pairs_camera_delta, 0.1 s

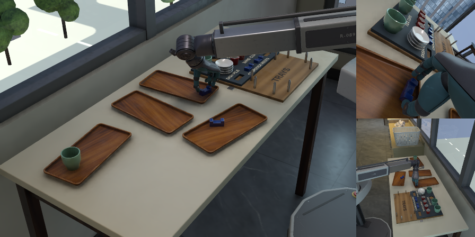R 103 -126 1793, 2 83 56, 75 -38 54, 54, tips 16 13 122, 24 81 123, 6 82 123, -8 31 78, -18 32 70. Base. Camera 1755, -2 -83 -56

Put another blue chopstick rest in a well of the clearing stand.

position x=+0 y=+6 z=+4 grip=-3 thumb thumb_x=-1 thumb_y=+1 thumb_z=+0 index index_x=+0 index_y=-2 index_z=+0 middle middle_x=+0 middle_y=-3 middle_z=+0 ring ring_x=+0 ring_y=+0 ring_z=-1 little little_x=+0 little_y=+1 little_z=+1 | base forward=+0 left=+0 turn_left=+0.0
